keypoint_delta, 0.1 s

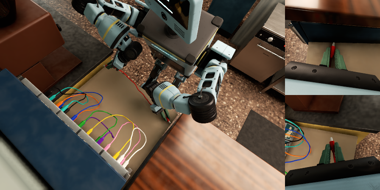R -142 736 548, -66 74 10, 21 6 98, 14. L 203 883 293, 46 69 -55, -77 1 -64, 15. Base. Camera 899, 6 89 45, 100 -7 0

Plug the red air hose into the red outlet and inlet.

R500500500503501514497500487 L500500500511499509488500490
